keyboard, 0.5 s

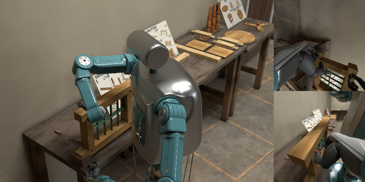R -228 1112 1556, -51 75 41, 63 0 78, 0, tips 18 36 106, 19 56 108, 7 44 66. L -211 1226 1356, -14 -32 94, 62 -77 -17, 9, tips 18 -30 106, 18 -64 108, 6 -44 74. Base. Camera 1387, 0 52 85, 100 0 0

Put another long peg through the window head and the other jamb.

R> a5 w4 i2 j2 L> x1
